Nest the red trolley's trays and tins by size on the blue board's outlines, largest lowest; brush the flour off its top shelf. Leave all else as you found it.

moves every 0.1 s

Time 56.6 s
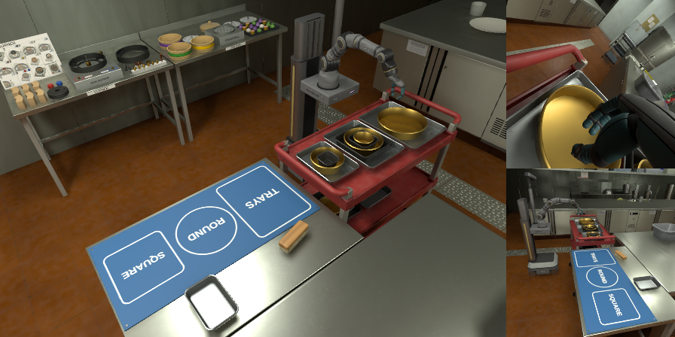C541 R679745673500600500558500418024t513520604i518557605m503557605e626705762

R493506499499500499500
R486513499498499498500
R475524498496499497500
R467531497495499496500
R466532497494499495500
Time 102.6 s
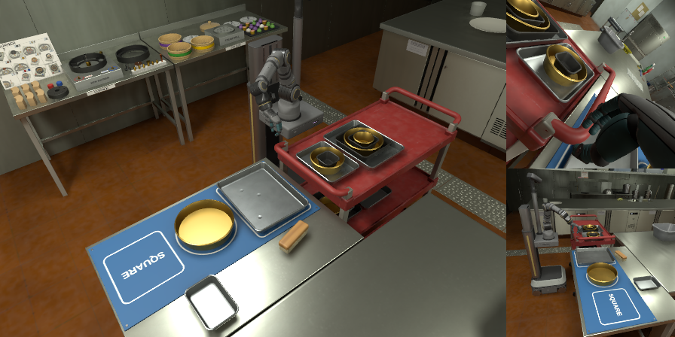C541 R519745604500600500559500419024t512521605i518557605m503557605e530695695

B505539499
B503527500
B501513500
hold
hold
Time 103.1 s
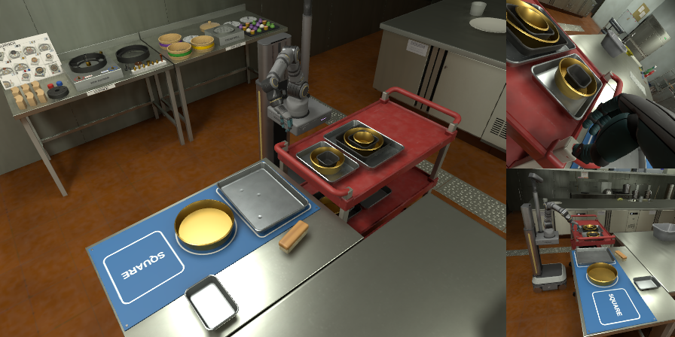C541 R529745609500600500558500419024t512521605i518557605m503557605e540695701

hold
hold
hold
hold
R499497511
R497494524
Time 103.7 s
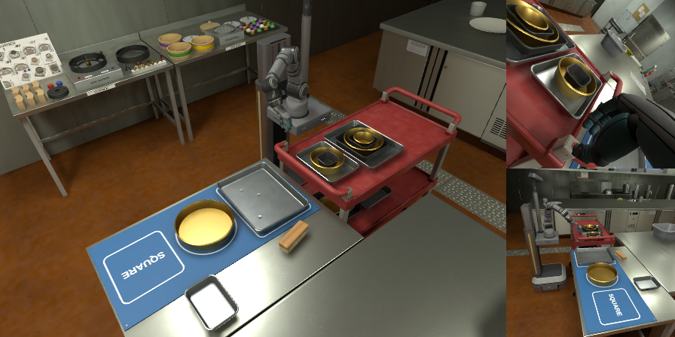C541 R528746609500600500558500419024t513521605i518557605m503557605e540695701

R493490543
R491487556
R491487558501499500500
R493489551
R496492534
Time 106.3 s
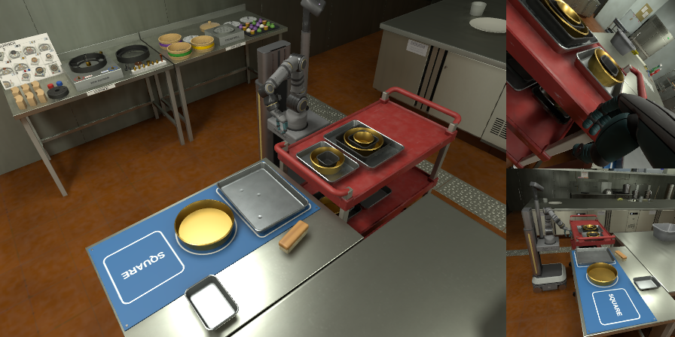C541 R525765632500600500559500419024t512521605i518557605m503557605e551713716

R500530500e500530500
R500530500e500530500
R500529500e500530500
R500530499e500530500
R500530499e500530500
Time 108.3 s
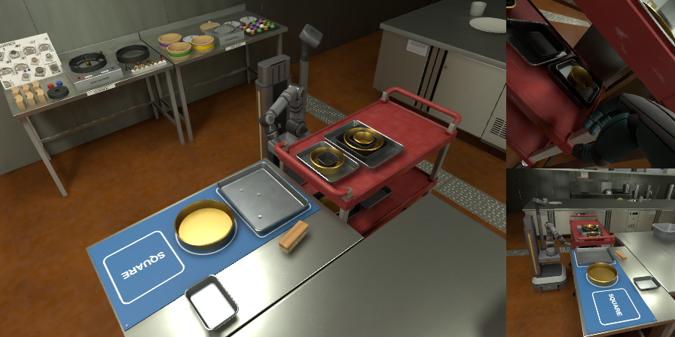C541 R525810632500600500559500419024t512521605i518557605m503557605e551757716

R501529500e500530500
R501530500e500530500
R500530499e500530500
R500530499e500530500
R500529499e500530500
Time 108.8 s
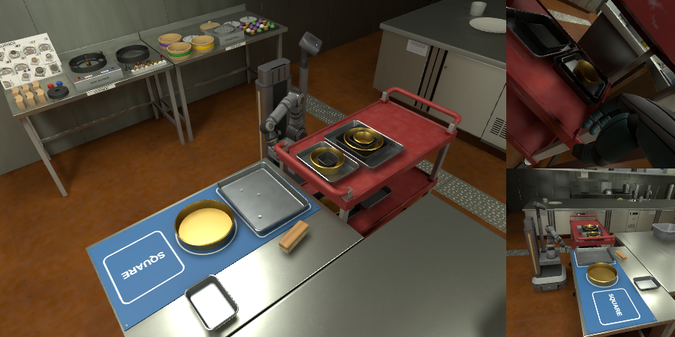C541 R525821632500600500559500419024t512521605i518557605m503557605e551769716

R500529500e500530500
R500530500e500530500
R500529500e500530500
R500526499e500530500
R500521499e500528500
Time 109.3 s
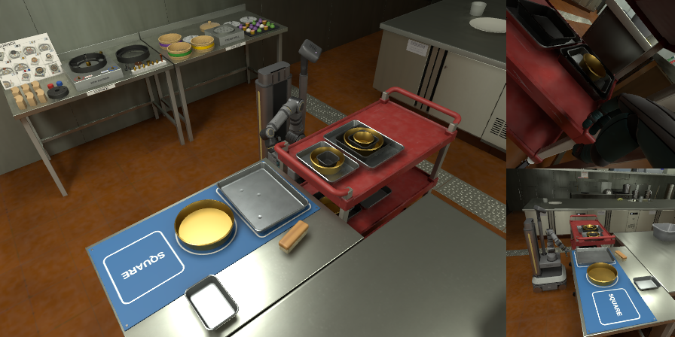C541 R525832632500600500559500419024t512521605i518557605m503557605e551780716

R500516499e500522500
R500512500e500515500
hold
hold
hold
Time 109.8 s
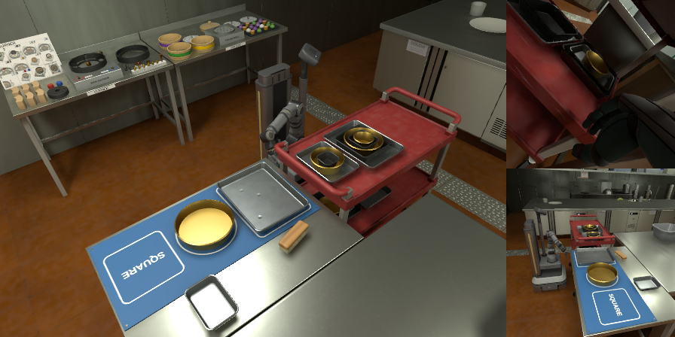C541 R525835632500600500559500419024t512521605i518557605m503557605e551786716

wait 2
R508501494498498497500
R517501487495495495500
R530502477492492491500
R539503470489489488500
R546504465487487486500
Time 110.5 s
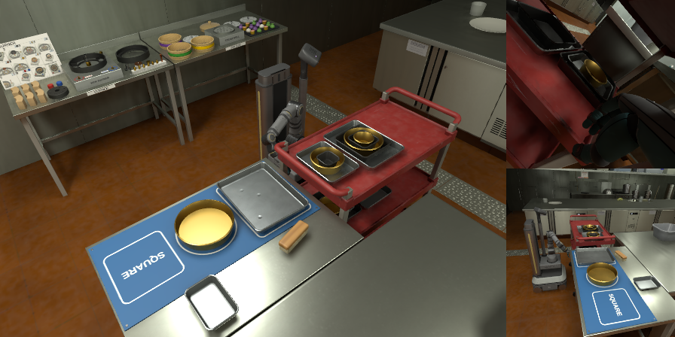C541 R530836628505600495563493423024t512521605i518557605m503557605e550786715

R549504462486486484500
R551504461486486484500
R551503460486486484500
R550503460486486484500
R549503460487487486500
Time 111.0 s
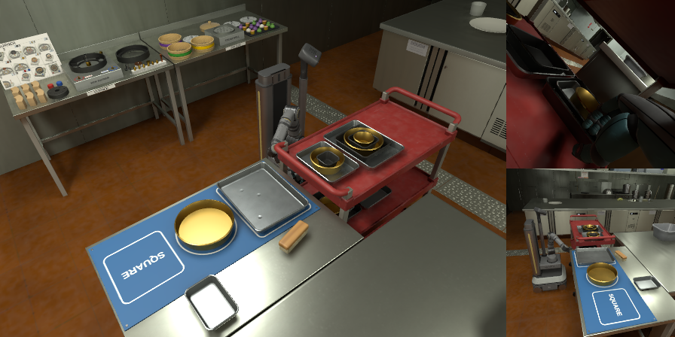C541 R549837613526595481572468438024t512521605i518557605m503557605e545788706

R546503459490490488500
R543502458493494492500e485516466
R539502456
R536501456
R533500459
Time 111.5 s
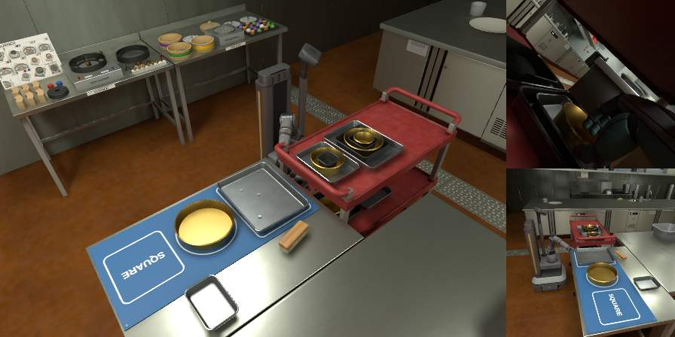C541 R566838595540588474573453451024t512521605i518557605m503557605e539794693

R528500465
R519500476499500500500
hold
R504500494
hold
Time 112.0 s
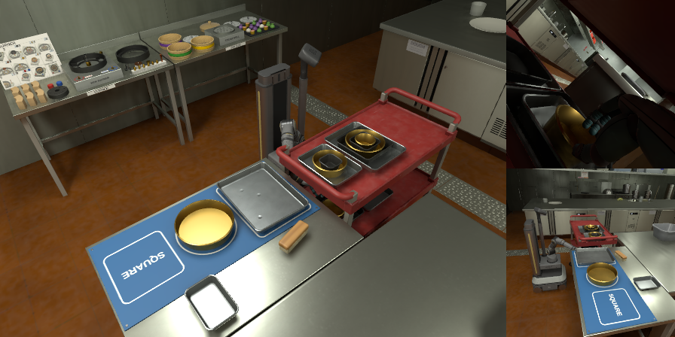C541 R573838586540588473573452451024t512521605i518557605m503557605e539798686

hold
hold
R500499496500498499500
R501499492499495498500
R501499486499492497500
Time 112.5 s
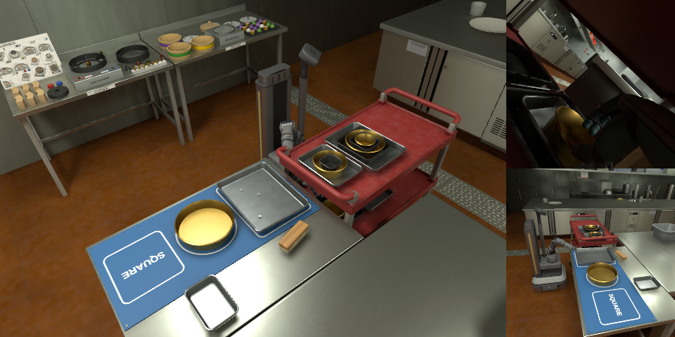C541 R574837585541587474574451453024t512521605i518557605m503557605e539799685

R501499482499489497500
R500500481499489497500
R500501499500500500500
hold
hold
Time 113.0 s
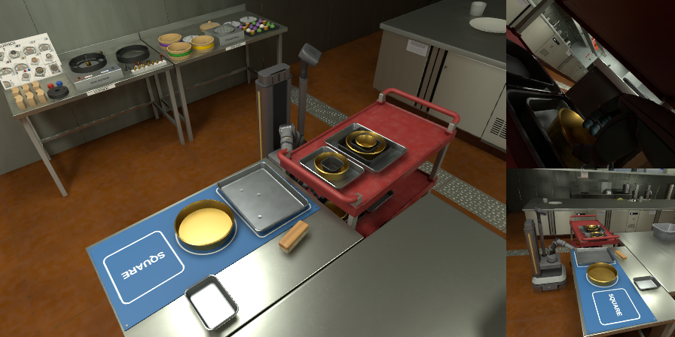C541 R574837583543587475575450456024t512521605i518557605m503557605e538802681

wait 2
Ri500501500m500501500
R500499504501504501500t500495500i500505500m500505500
R501499510501508501500
R501498518502514503500i500504500
R501498525503518504500
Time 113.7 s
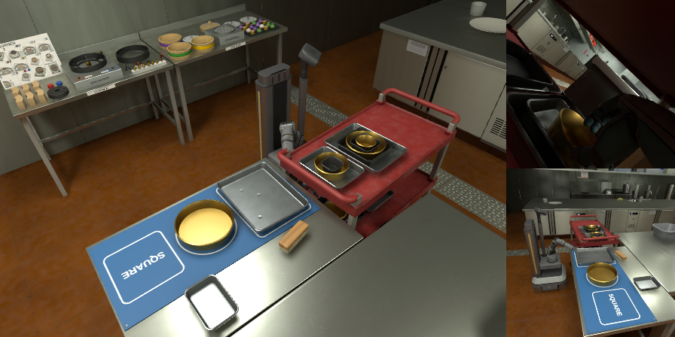C541 R574837585541587473572451452032t512517605i518562605m503562605e539799685

R497499530504520506500
R491500534506521508500
R477501534509517510500
R464503533512513512500
R454506530513508513500
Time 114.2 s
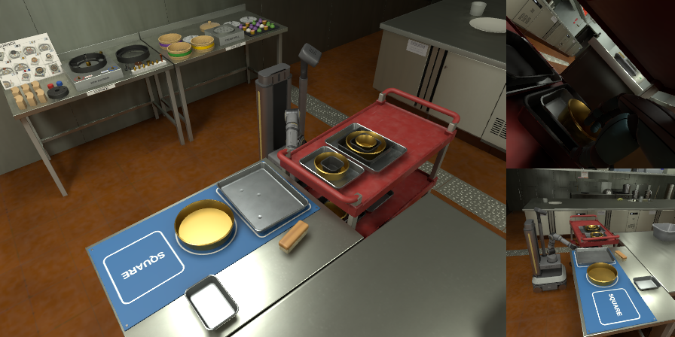C541 R569837597526593473563462432033t512516604i518562605m503562605e546789702

R451511527514505513500
R452517524513503512500
R455521521512501511500
R461523518510500510500
R468521515509500508500
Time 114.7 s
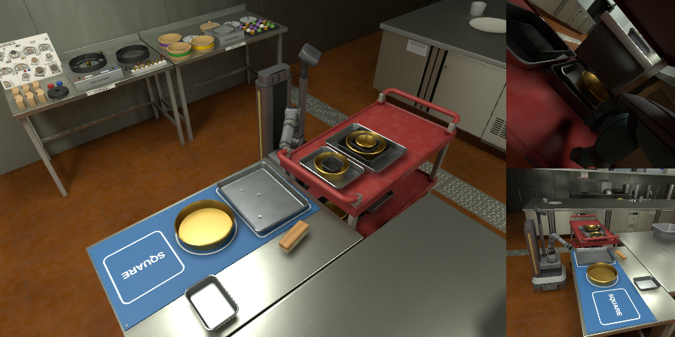C541 R553842606512598486563481425033t512516604i518562605m503562605e547788705

R478515510
hold
hold
hold
hold
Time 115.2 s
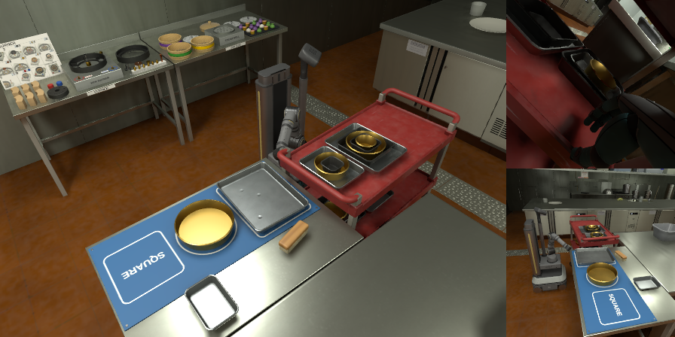C541 R546847610507599493564490424033t512516604i518562605m503562605e546788705

hold
R500509500
R501517500
R501525500
R501527500500500501500
R500525500
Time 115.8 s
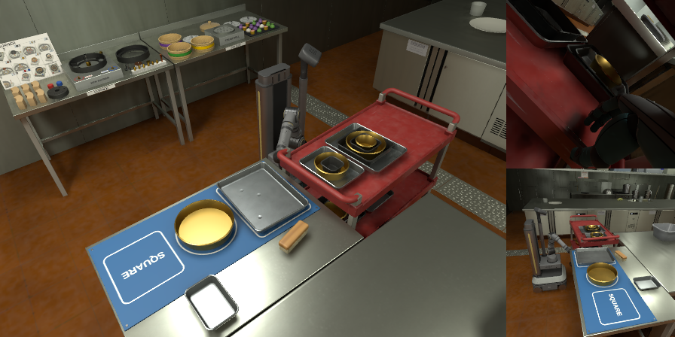C541 R546853610507599492564490424033t512516604i518562605m503562605e545788704

R500522500
R500515500
hold
hold
hold
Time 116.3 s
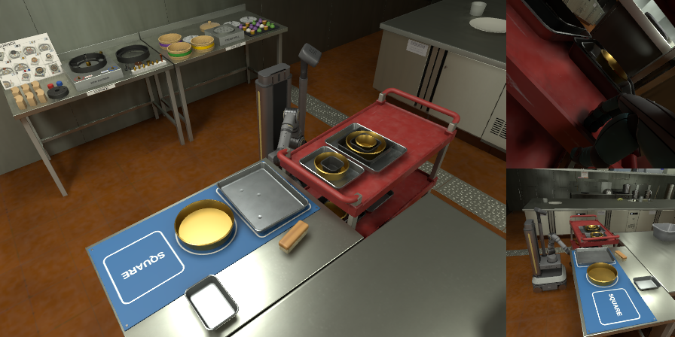C541 R546859610506600492564490424033t512516604i518562605m503562605e545789703

hold
Rt500503500i500497500m500498500
Rt500506500i500495500m500495500
Ri500495500
Rt500505500i500495500m500495500
Rt500504500i500495500m500495500
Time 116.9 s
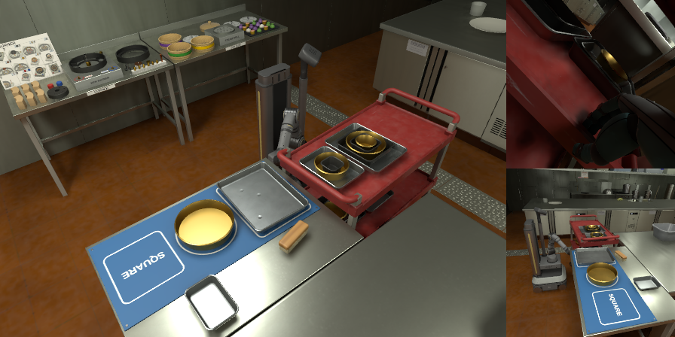C541 R546859610506600492564490424022t513522605i518557605m503557605e545789703

Rt500504500i500495500m500495500
Rt500504500i500495500m500495500
Rt500504500i500495500m500495500
Rt500504500i500499500m501500500
Rt500505500m500501500
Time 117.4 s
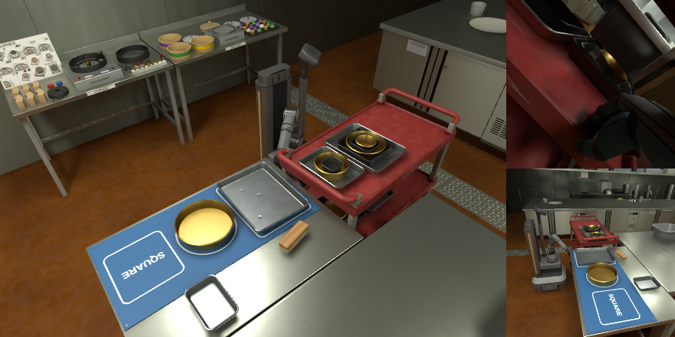C541 R547858610506600492564490424012t513528605i518552606m504552605e545789703

Rt500505500
Rt500505500
Rt500501500i500498500m500499500
Rt501513495i499489497m500495498
Rt503526487i499480492m500490496
Rt505534480i498475488m501487494
Rm501489495
Ri496476488m501488495
hold
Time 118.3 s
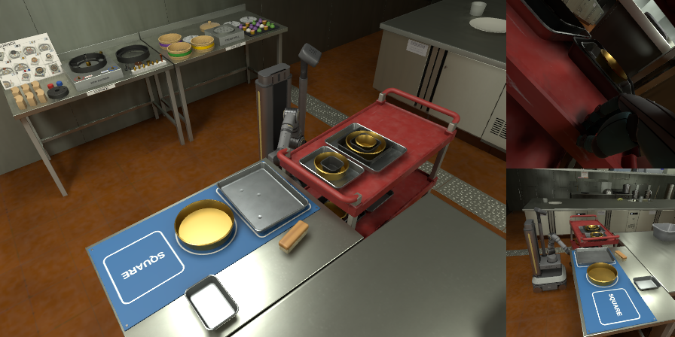C541 R546858610506600492564490424006t513533604i519551605m504551605e545789703

hold
R500500504500501500500
R500500507
R499500511500502500500
R499500514
R499500514500502500500
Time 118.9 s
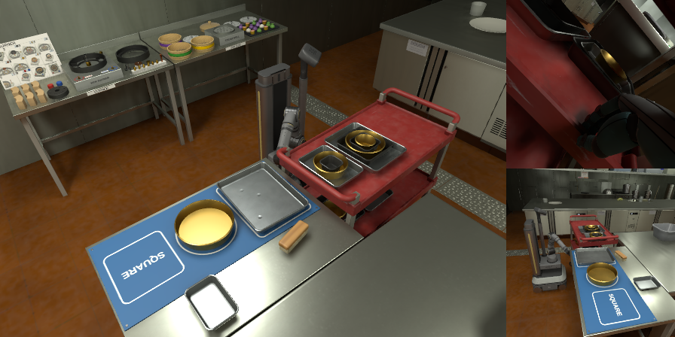C541 R546858613506599492563490423006t513533604i519551606m504551605e546788705

R499500515
R500500515500502500500
R500500514501502500500
R500500514501502500500
R499500514501502500500
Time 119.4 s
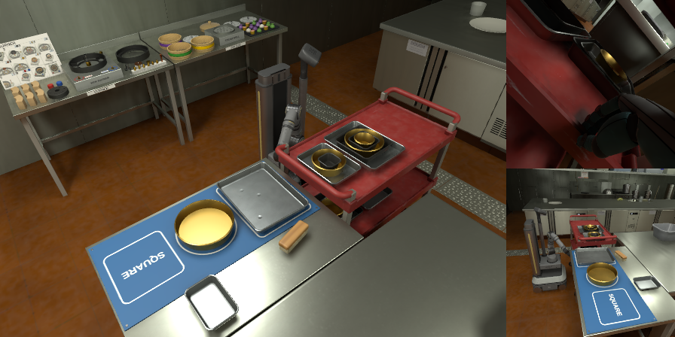C541 R546858618506600492561490421006t513533604i519551606m504551605e548787710

R499500514500502500500
R499500514
hold
R500500506
hold
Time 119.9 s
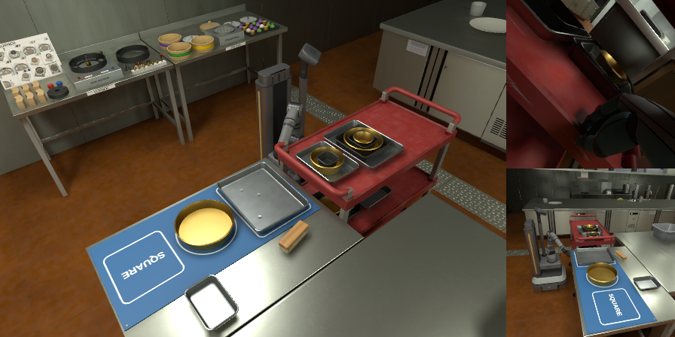C541 R546858622506599492559490420006t513533604i519551606m504551605e551786713

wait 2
Rt504526487i498481491m500491496
Rt501509497i499493498m500497499
Rt500499500i501500500m500501500
Rt500499500i501501500m500501500
Rt500499500i501502500m500502500
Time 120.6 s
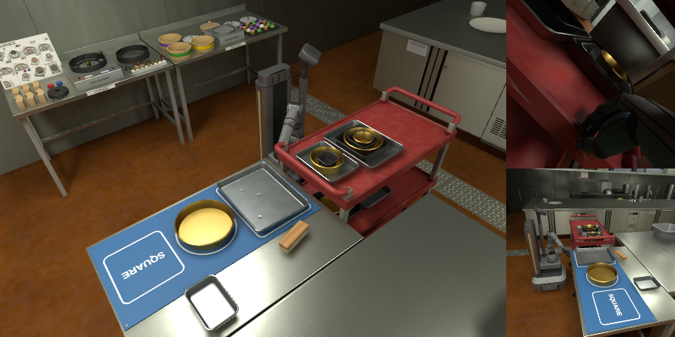C541 R546858623506599492559490420010t513530604i519553606m504553605e551786714

Rt500498500i500502500m500502500
Rt500493500i500505500m500506500
Rt500489500i500508500m500506500
Rt500492500i499507499m499504500
Rt500496500i499502500m499500500
Ri499498500
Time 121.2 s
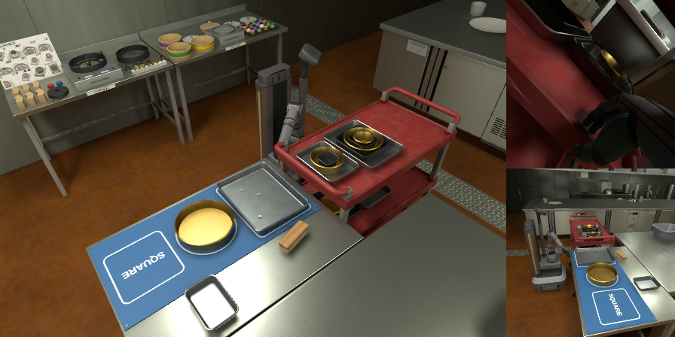C541 R546859623506599492559490420026t513521605i518560605m504559605e551786714

R500500500
hold
R500499500
R500497500
R500489500
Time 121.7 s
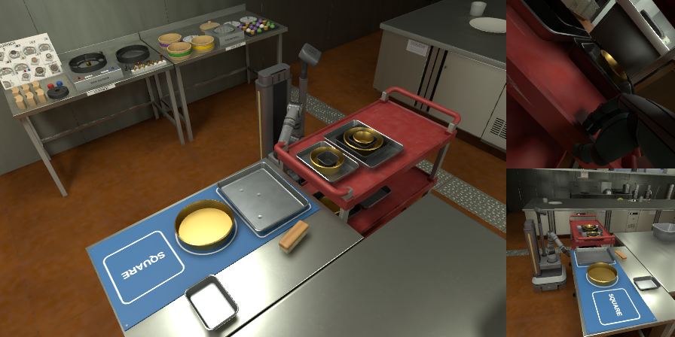C541 R546858623506599492559490420024t513521605i518558606m503558605e551786714

R500479499
R502465498498500498500
R505454498496500497500
R507451497494501495500
R507455497493500495500
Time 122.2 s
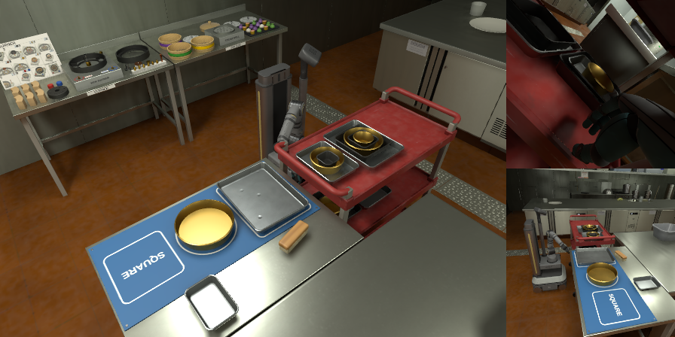C541 R547846622508599489559486420024t513521605i518558606m503558605e553786717

R506469498495500496500
hold
hold
hold
hold
hold
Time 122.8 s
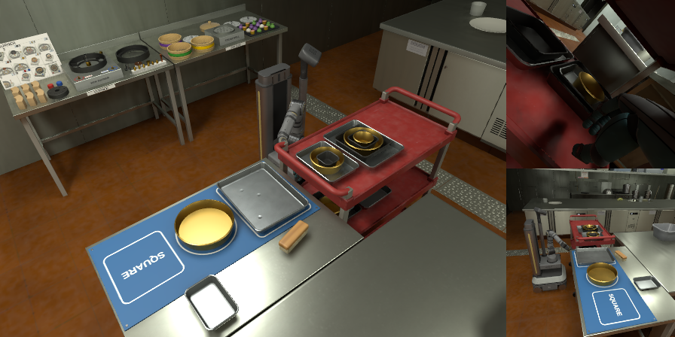C541 R548839622511598484558481421024t513521605i518558606m503558605e555786719

B496499500
B485496500
B472491500
B465489500
B471491500
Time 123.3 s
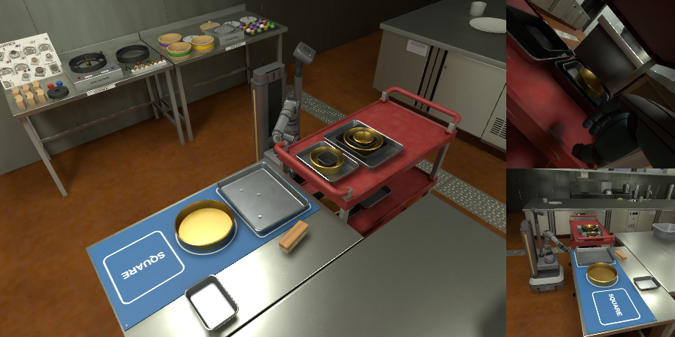C541 R539839628511598484558481421024t513521605i518558606m503558605e547786725

B485496500
R501500499500500500500
hold
hold
hold
R501500498
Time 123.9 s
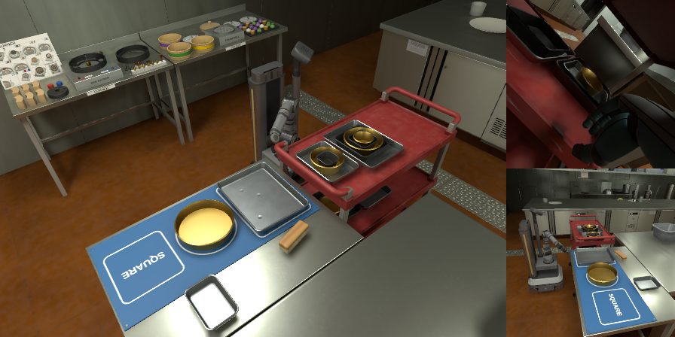C541 R538838630512598484558480421024t513521605i518558606m503558605e544786727

R509500492499500499500
R518500484497500498500
R528499474495500496500
R535499467494500495500
R539499463493500494500
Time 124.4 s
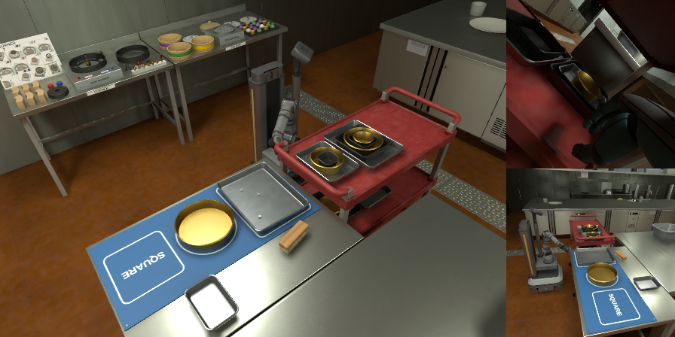C541 R544838623514597481558476422024t513521605i518558606m503558605e543786724

R542499461493500494500
R543500461493500494500
R543500460493501494500
R543500460492501494500
R543499460492501494500
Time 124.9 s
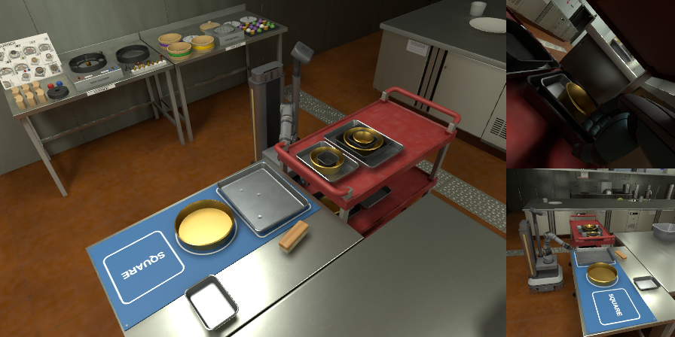C541 R559838608521594472555465424024t513521605i518558606m503558605e540787715

R542499461492500494500
R542499461492500494500
R539499464493500495500
R534500469494500496500
R523500478496500497500
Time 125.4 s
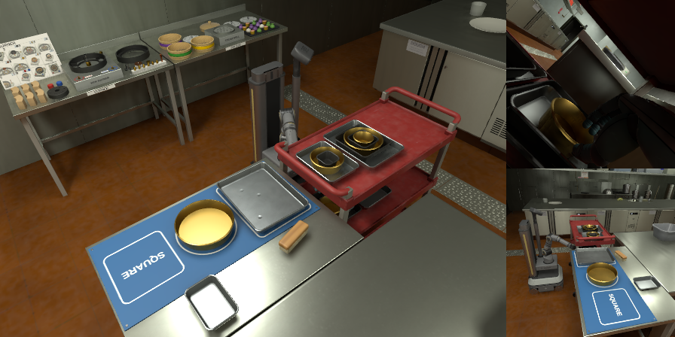C541 R573838595526590464553456428024t513521605i518558606m503558605e538791704

hold
hold
R502499498
hold
hold
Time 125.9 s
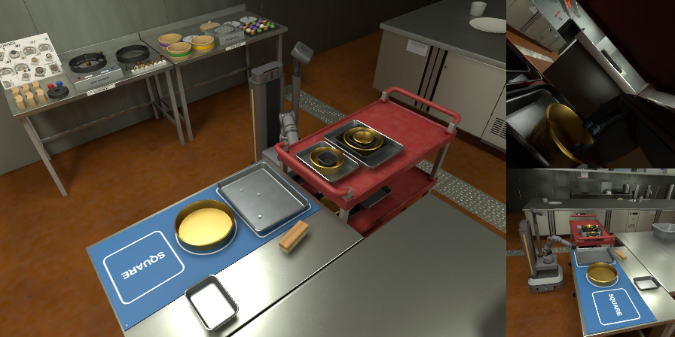C541 R577838590528588462552452429024t513521605i518558606m503558605e538792701

R504506496502501502500
R508512492504501504500
R509519491507501505500
R508522492508500506500
R507521493509500507500
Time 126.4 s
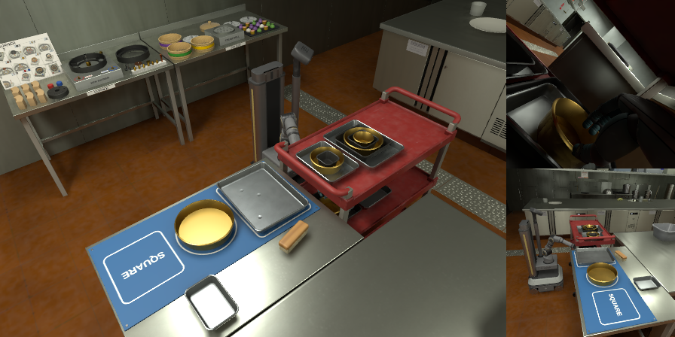C541 R579843588524591467554460426024t513521605i518558606m503558605e540794697

R507520492510500508500
R507517491510500508500
R507517491509500508500
R505516493507500506500
R503516496
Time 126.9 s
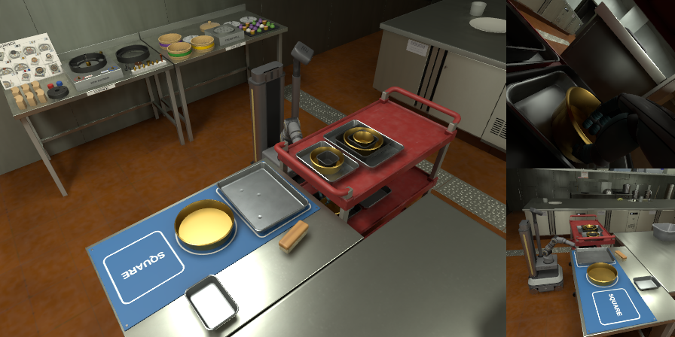C541 R581850585515596479557474422024t513521605i518558606m503558605e545798691

R501513498
hold
hold
hold
Rt500498500
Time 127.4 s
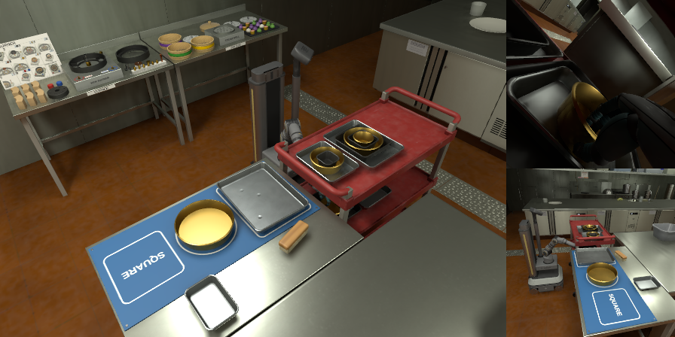C541 R582852585515597480557475422022t513523604i518558606m503558605e545799689

Rt500497500
Rt500499500i500495500m500494500
Rt500498501i500483495m501484493
Rt501507500i500483494
Rt502515499i499484493m501485491
Rt502514499i499488493m500488491
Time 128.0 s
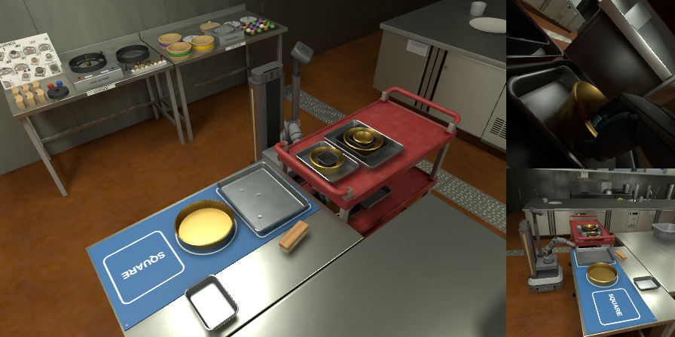C541 R581853585515597480557475422002t513526605i517541600m505542599e545799689

Ri499490493m500491492
Ri499487491m500488489
Ri499489493m502489489
Rt499512497i499492494m503490488
Ri499494496m503490488
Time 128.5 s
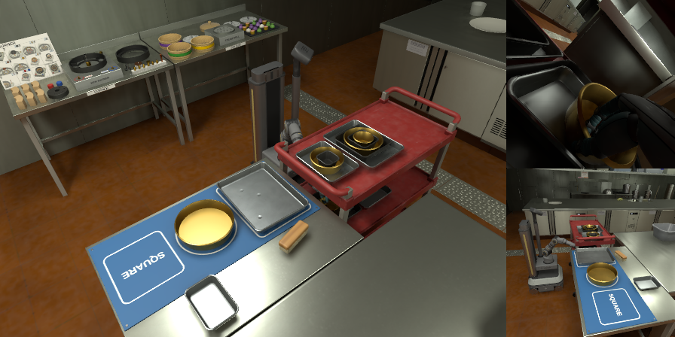C541 R581852585515597480557475422000t516523607i517535597m505532589e545799689

Ri499495497m502491489
Ri499496498m500492492
hold
hold
R500494500497500498500
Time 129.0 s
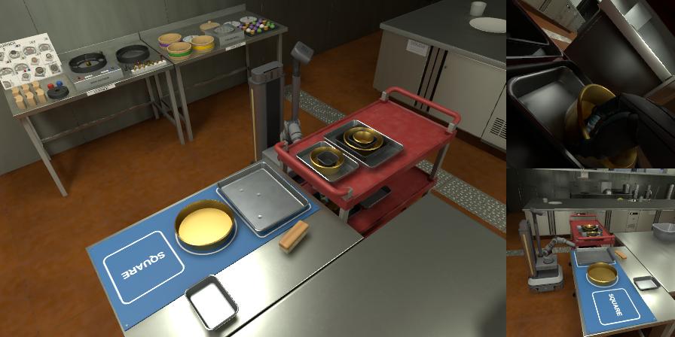C541 R581852585515597480557475422000t516521607i518535597m505530587e545799689

R499487500494500495500
R499477501489500491500
R498469502486500489500
R498468502486500489500
R498472502487501490500
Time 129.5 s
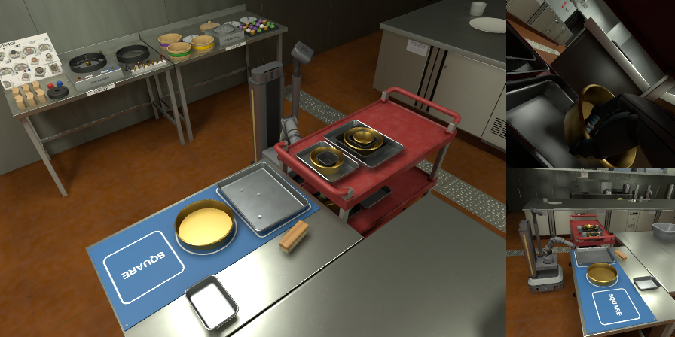C541 R581843585524591466554458427000t516521607i518535597m505530587e541796693

R499481501
hold
hold
hold
hold
hold
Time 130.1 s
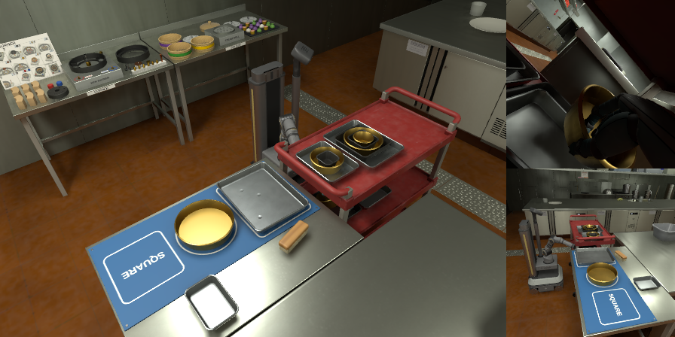C541 R581840585528588461551452429000t516521607i518535597m505530587e538795696

B496500500
B486500500
B471500500
B456500500
B444500500
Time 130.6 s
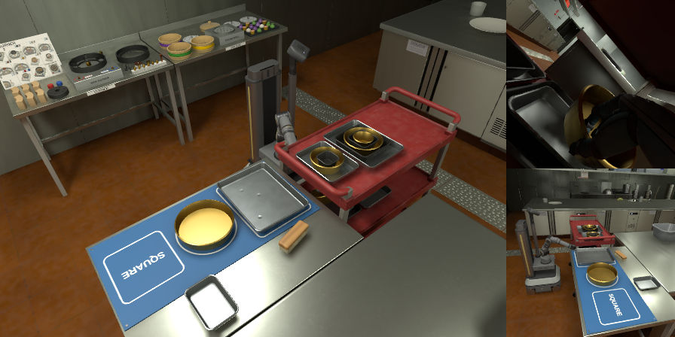C541 R574840595528588461551452429000t516521607i518535597m505530587e532795703

B437500501
B435500501
B438500501
B445499500
B457499500
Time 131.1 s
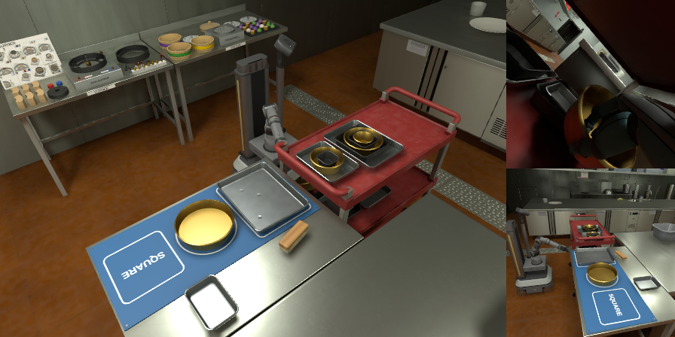C541 R557840619528588461551452429000t516521607i518535597m505530587e515795728

B472500500
hold
hold
hold
hold
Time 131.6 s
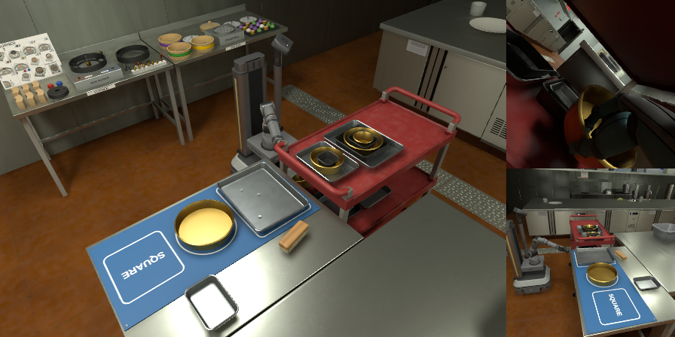C541 R554840623528588461551452429000t516521607i518535597m505530587e510795733

hold
R499499501
R494497507503500502500
R487495516506500505500
R477491529511500509500
R469488539515500512500
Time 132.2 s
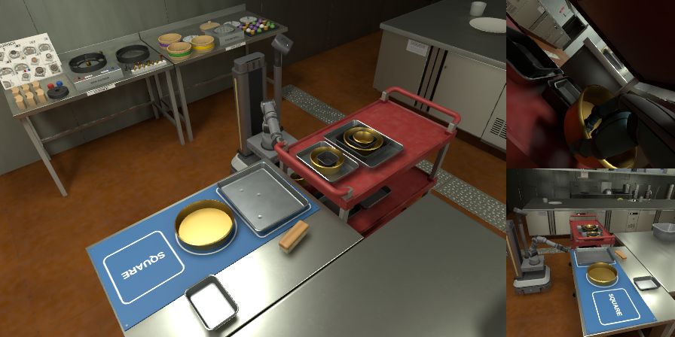C541 R550839628524591467554459426000t516521607i518535597m505530587e512793737

R463486546517500514500
R460486550519500515500
R458486551520500515500
R459488550520500515500
R467498541516500512500
